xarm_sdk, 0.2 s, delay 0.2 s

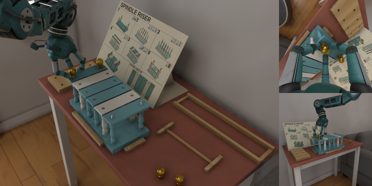R 273 478 167, 20 21 -96, 68 68 29, 34, tips 0 -25 152, 22 12 152, -22 13 153. Base. Camera 371 -430 763, 12 78 -62, 99 -15 1
arm.set_servo_cartesian([273.0, 478.3, 167.2, 163.1, -0.2, 135.0])
arm.set_gripper_position(194)
arm.move_thumb(0.0, -25.3, 152.3)
arm.move_index(21.6, 12.5, 152.2)
arm.move_middle(-21.9, 12.6, 152.5)
base.move(0.0, 0.0, 0.0)

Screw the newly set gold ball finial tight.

arm.set_servo_cartesian([273.5, 479.0, 167.7, 163.3, -0.1, 188.0])
arm.set_gripper_position(191)
arm.move_thumb(0.0, -24.5, 152.2)
arm.move_index(21.3, 12.3, 152.2)
arm.move_middle(-21.6, 12.5, 152.5)
